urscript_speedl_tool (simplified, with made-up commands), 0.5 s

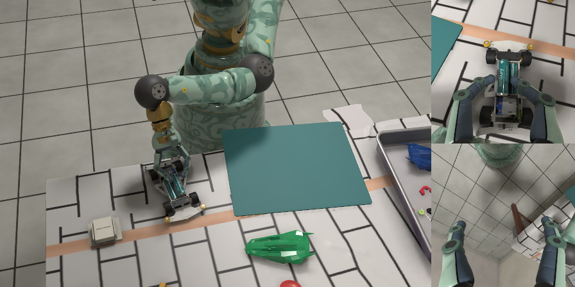R -159 528 853, 0 100 0, 81 0 -59, 83, tips 0 -50 96, 0 49 97. L -66 737 522, 26 77 -59, -91 0 -40, 17, tips 0 14 96, 0 -14 96. Camera 1534, 1 77 64, 100 -2 0

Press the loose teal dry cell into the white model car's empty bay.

right: speedl(in_tool([0.000, 0.000, 0.000, 0.00, 0.00, 0.00]), a=5)
right: rq_move(0)
right: set_thumb([0.000, 0.000, 0.000])
right: set_index([0.000, 0.000, 0.000])
left: speedl(in_tool([0.000, 0.000, 0.000, 0.00, 0.00, 0.00]), a=5)
left: rq_move(244)
left: set_thumb([0.000, -0.014, 0.002])
left: set_index([0.000, 0.015, 0.002])
